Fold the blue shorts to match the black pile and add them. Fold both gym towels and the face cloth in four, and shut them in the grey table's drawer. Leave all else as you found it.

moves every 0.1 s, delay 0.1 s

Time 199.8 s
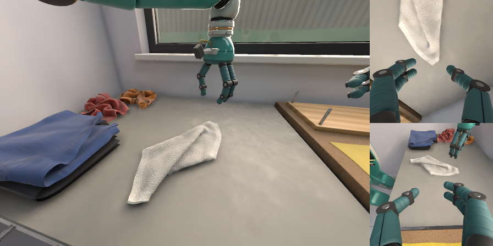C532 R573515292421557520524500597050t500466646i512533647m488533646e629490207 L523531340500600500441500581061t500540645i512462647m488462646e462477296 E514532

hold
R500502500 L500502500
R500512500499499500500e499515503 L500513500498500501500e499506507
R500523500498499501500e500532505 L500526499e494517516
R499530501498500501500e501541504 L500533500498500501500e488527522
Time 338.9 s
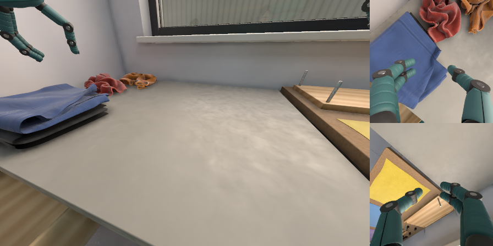C532 R563490294510597522450486585035t500474645i512526647m488525647e617425236 L411500347499594534589485543065t500542646i512460647m488460647e365444266 E514532

L504500544506496504500
L503499542505497504500
L501500536504497503500
L500500529503498502500
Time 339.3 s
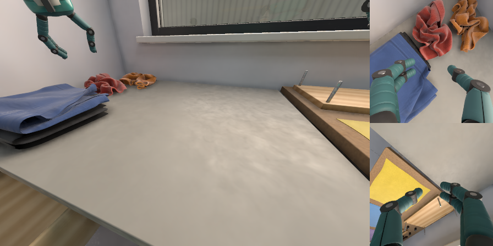C532 R563490294510597522450486585035t500474645i512526647m488525647e617425236 L412500365492591540587486548065t500542646i512460647m488460647e372463281 E514532

L500500522502499502500
L500499514
L500500506
L500500501501500500500
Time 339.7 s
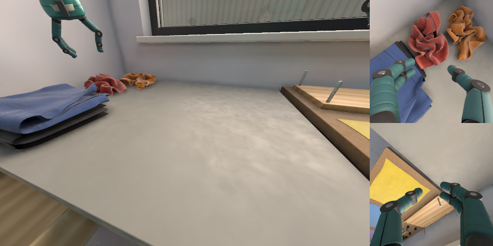C532 R563490294510597522450486585035t500474645i512526647m488525647e617425236 L411500374490590542586487549065t500542646i512460647m488460647e377466288 E514532

L500500500
hold
L501501501t500495500i500505500m500505500
L502502503498502501500
L503504506497505502500i500505500m500505500
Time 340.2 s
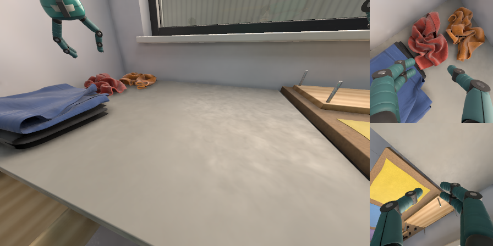C532 R563490294510597522450486585035t500474645i512526647m488525647e617425236 L412500374490590543586487549064t500541646i512460647m488461647e377467288 E514532

L504506509496507503500t500499500i500501500m500501500
L505509512495509503500t500492498i500506499m500506499
L507512515493511504500t500497500i500503500m500502500
L509516517492512505500t500492499i500507499m500507499
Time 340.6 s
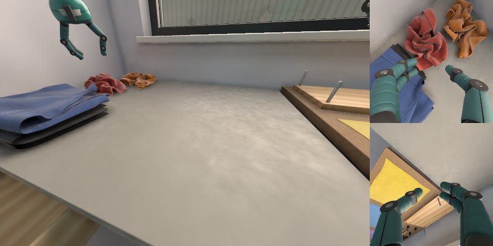C532 R563490294510597522450486585035t500474645i512526647m488525647e617425236 L413503377490592538591493540055t500536646i512465647m488465647e382468293 E514532

L510520519492513505500t500501500i500500501m500500501
L510523519493512504500t500501500i500499500m500499500
L510526519495510504500
L510529519496507503500
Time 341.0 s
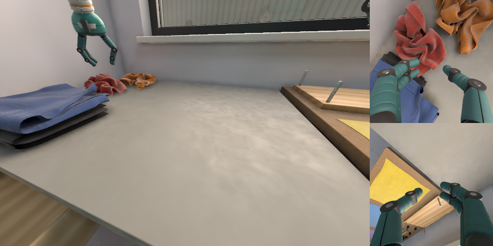C532 R563490294510597522450486585035t500474645i512526647m488525647e617425236 L417511385490595529597503523048t500533645i512468647m488468647e393471301 E514532

L510532518498504501500
L508531514
L506528511
L505523508
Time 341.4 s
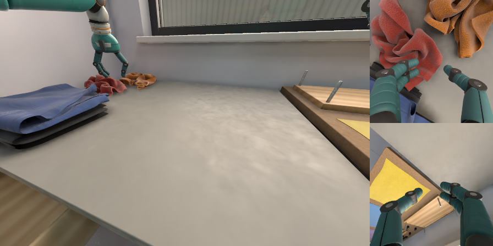C532 R563490294510597522450486585035t500474645i512526647m488525647e617425236 L421524392490596526598506516050t500534645i512467647m488467646e404475306 E514532

L504518505
L502512503
hold
hold
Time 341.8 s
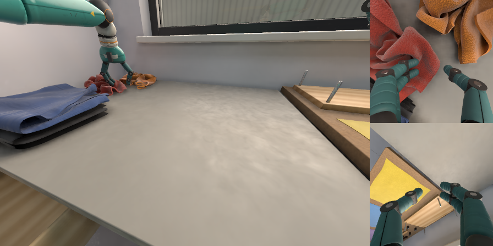C532 R563490294510597522450486585035t500474645i512526647m488525647e617425236 L423532395489596526598506516050t500534645i512467647m488467646e408478307 E514532

hold
L499496498499502500500t500502500i500499500m500499500
L498492496498505499500
L496488495497507498500
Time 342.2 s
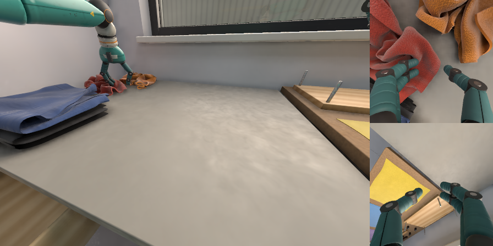C532 R563490294510597522450486585035t500474645i512526647m488525647e617425236 L423531394490596526599506514051t500534645i512467647m488467646e408478307 E514532

L493486492495509498500
L492484490494511498500
L491484488494513498500
L491487487493514498500
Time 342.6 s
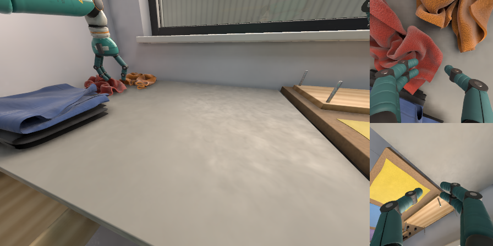C532 R563490294510597522450486585035t500474645i512526647m488525647e617425236 L420525391496598520600504499052t500535645i512466647m488466646e404475306 E514532

L490492486493515500500
L490497486494515501500
L489500486494515501500
L489501487493514501500
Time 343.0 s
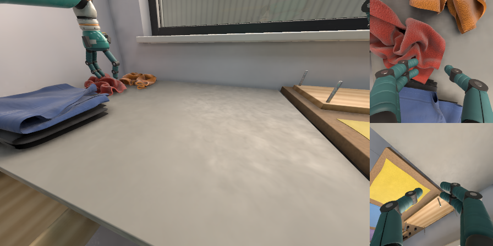C532 R563490294510597522450486585035t500474645i512526647m488525647e617425236 L416522384500599512597503477052t500535645i512466647m488466646e400472305 E514532

L489503486493514502500
L489504485494514502500
L488507484494513502500
L491512487496509502500
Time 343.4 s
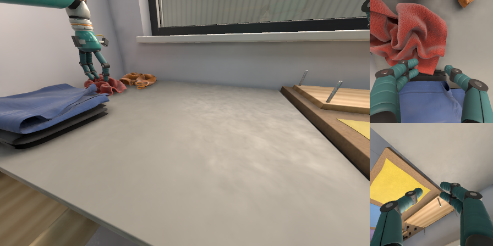C532 R563490294510597522450486585035t500474645i512526647m488525647e617425236 L411524378498600503590503457052t500535645i512466647m488466646e398472303 E514532

L495517491
L498516495
L499512498
L500507500
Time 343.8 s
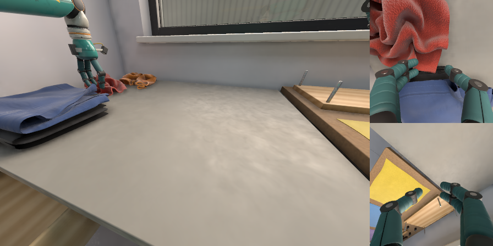C532 R563490294510597522450486585035t500474645i512526647m488525647e617425236 L409530374497600500588503452052t500535645i512466647m488466646e394474301 E514532

hold
hold
hold
L501500499501500502500t500495500i500505500m500505500
L502501499502499504500
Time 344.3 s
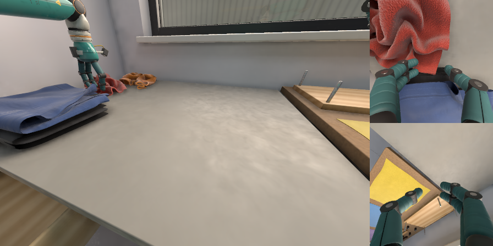C532 R563490294510597522450486585035t500474645i512526647m488525647e617425236 L409531374497600500588503452052t500535645i512466647m488466646e394475301 E514532

L503503499503497507500i500505500
L504504499504496509500t500496500i500505500m500505500e500506499
L505504498505496511500t500496499i500503499
L506505498506496513500t500486497i500511498m500511498
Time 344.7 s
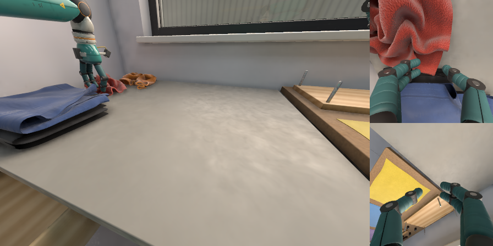C532 R563490294510597522450486585035t500474645i512526647m488525647e617425236 L410532374487599504588513455043t500530645i512471647m488471647e394476300 E514532

L505505498505496512500t500496499i500503499m500503499
L504504499504496510500t500489497i500510498m500509498
L503503500504497508500t500506502i500496501m500496501
L502502499503498506500
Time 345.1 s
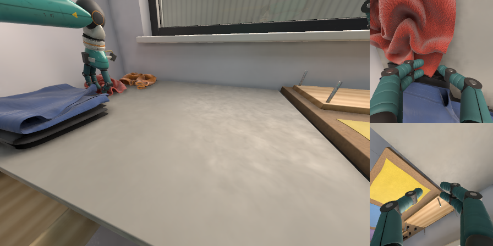C532 R563490294510597522450486585035t500474645i512526647m488525647e617425236 L411534373470595510587531462027t500522643i512478645m488478645e394478301 E514532

L501501499
hold
hold
hold
L500501500
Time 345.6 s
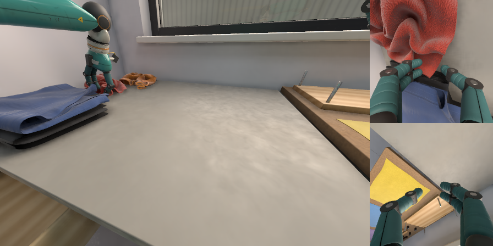C532 R563490294510597522450486585035t500474645i512526647m488525647e617425236 L412535373465593512586537465037t500527645i512474646m488474646e395478301 E514532

L500502500
L500503500
L500504500
L500505500500499501500
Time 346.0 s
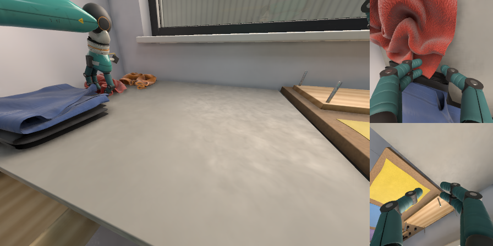C532 R563490294510597522450486585035t500474645i512526647m488525647e617425236 L412536373465593512586537465037t500527645i512474646m488474646e395479301 E514532

L500505500
L500505500
L500500500
L499499500
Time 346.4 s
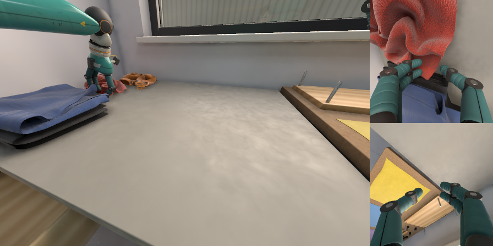C532 R563490294510597522450486585035t500474645i512526647m488525647e617425236 L412537373465593512586537466035t500526645i512474646m488474646e396479301 E514532

Lt500502501
hold
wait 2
L498500501
L496500501t500501500
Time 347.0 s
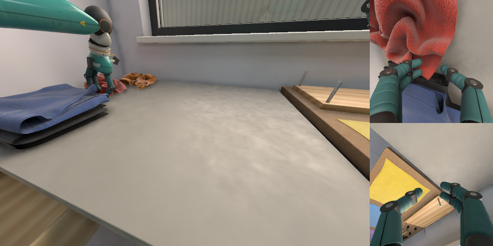C532 R563490294510597522450486585035t500474645i512526647m488525647e617425236 L412537373464593512586537466037t500527646i512474646m488474646e396479301 E514532

L493500502
L492500503
L491500503500501500500
L492500503
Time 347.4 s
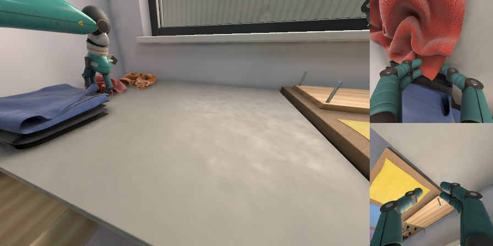C532 R563490294510597522450486585035t500474645i512526647m488525647e617425236 L409537374464593512586537466037t500528646i512474646m488474646e395479301 E514532

L493500502
L495500502
Lt500499500
hold
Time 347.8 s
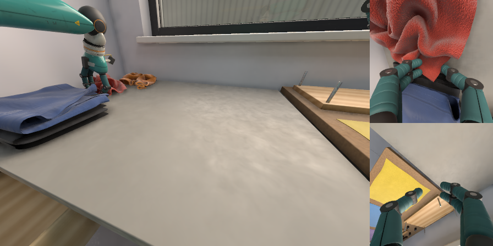C532 R563490294510597522450486585035t500474645i512526647m488525647e617425236 L406537375464593512586537465037t500528646i512474646m488474646e395478300 E514532

hold
L500500500500500499500
L499500500499500497500
L498501501498500495500
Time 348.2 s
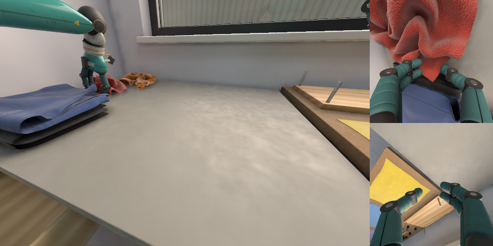C532 R563490294510597522450486585035t500474645i512526647m488525647e617425236 L406537375465593512586537465037t500527646i512474646m488474646e394478300 E514532

L499502502497500492500
L499502502497500490500
L498502502497500489500
L497503501496499489500
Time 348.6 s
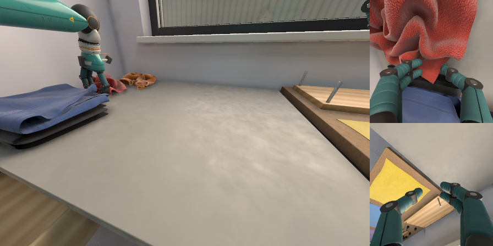C532 R563490294510597522450486585035t500474645i512526647m488525647e617425236 L406537376477597508590524463036t500527646i512474646m488474646e394478300 E514532

L498503501496500489500
L499502501497500491500
L499502501498500494500
L500501501499500496500
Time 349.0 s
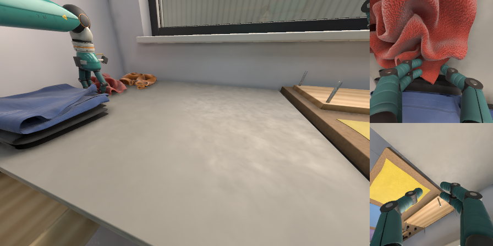C532 R563490294510597522450486585035t500474645i512526647m488525647e617425236 L405538376491600503592509463036t500527646i512474646m488474646e395478301 E514532

hold
hold
hold
L499501500t500495500i500504500m500504500
L498501500
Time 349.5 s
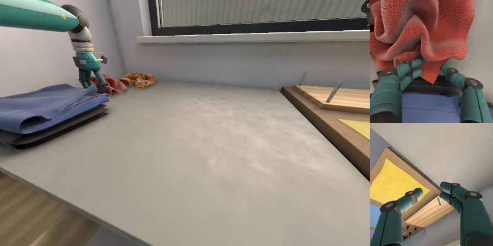C532 R563490294510597522450486585035t500474645i512526647m488525647e617425236 L406539376494600502593506463036t500527646i512474646m488474646e396478301 E514532

L497501501t500495500i500504500m500505500
L497501501t500495500i500504500m500505500
L498501501t500495500i500504500m500504500
L498501501t500495500i500504500m500504500
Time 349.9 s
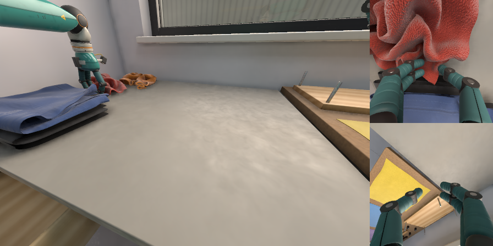C532 R563490294510597522450486585035t500474645i512526647m488525647e617425236 L404539377494600502593507463025t500521646i512479646m488479646e396478301 E514532

L497501501t500495500i500504500m500504500
Lt500495500i500504500m500504500
L498501501t500495500i500504500m500504500
L497501501t500495500i500504500m500504500
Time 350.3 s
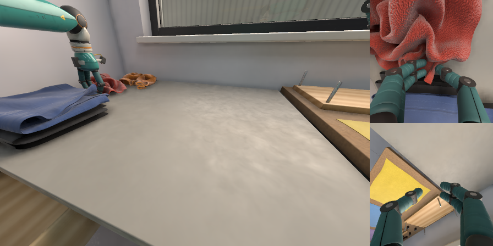C532 R563490294510597522450486585035t500474645i512526647m488525647e617425236 L404539377494600502593507463015t500515646i512483646m488483646e396478302 E514532

L497501501t500495500i500504501m500504501
L498501501t500494500i500504501m500504501
L498501501t500494499i500504500m500504500
L497501501t500493499i500506500m500505500
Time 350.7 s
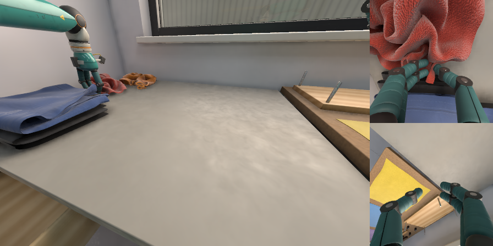C532 R563490294510597522450486585035t500474645i512526647m488525647e617425236 L403539377494600502593507463008t500512647i512487647m488487647e397478302 E514532

Lt500498499i500506500m500506500
Li500506500
Li500507499m500507499
Li500507499m500507499
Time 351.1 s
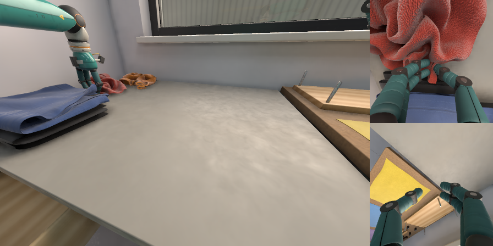C532 R563490294510597522450486585035t500474645i512526647m488525647e617425236 L402538378494600502593507463006t500513647i512490648m488490648e397478302 E514532

L500501500i500502499m500507499
Lt500489496i500507497m500507497
Lt500476488i500516492m500516492
Lt500466480i500525487m500524486
Lt500465478i500526486m500526485
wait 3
L501496500
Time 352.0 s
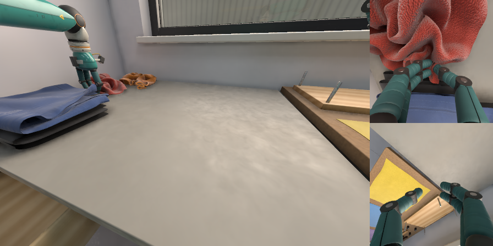C532 R563490294510597522450486585035t500474645i512526647m488525647e617425236 L402538378494600502593507463001t500511646i512493646m488493647e397477302 E514532

L501491501
L502485502
L503480502
L505475503
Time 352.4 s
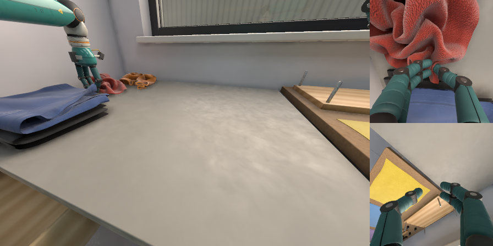C532 R563490294510597522450486585035t500474645i512526647m488525647e617425236 L403534378494600502593507463001t500511646i512493646m488493647e397476302 E514532

L507472503
L509472503500501500500
L510473503500502500500
L512472502501504500500
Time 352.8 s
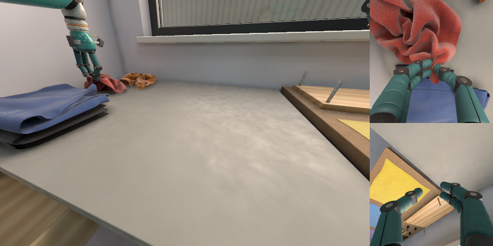C532 R563490294510597522450486585035t500474645i512526647m488525647e617425236 L406522379494600502592507462001t500511646i512493646m488493647e398471304 E514532

L514473502501505500500
L515474502501507500500
L516475502502508501500
L517475501502509501500
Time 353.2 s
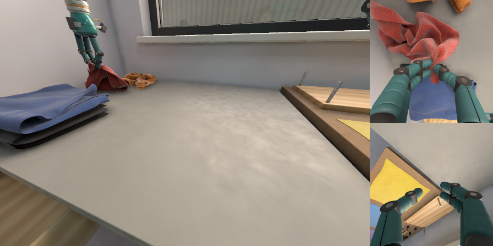C532 R563490294510597522450486585035t500474645i512526647m488525647e617425236 L412511380494600505589508454001t500511646i512493646m488493647e400466305 E514532

L517476501502510500500
L516480501502510500500
L515483501502509500500
L512488500501507500500
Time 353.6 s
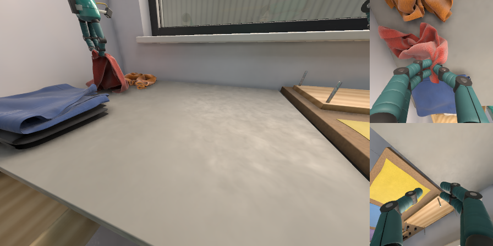C532 R563490294510597522450486585035t500474645i512526647m488525647e617425236 L419501381494599509581510443001t500511646i512493646m488493647e401462306 E514532

L508492500501504500500
L504496500501502500500
hold
L500500500
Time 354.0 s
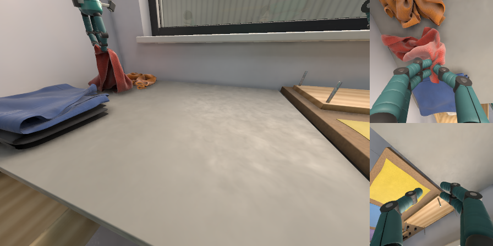C532 R563490294510597522450486585035t500474645i512526647m488525647e617425236 L422498381494599511578511438000t500511646i512493646m488493647e402460306 E514532

hold
hold
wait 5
L501499500
L503495500
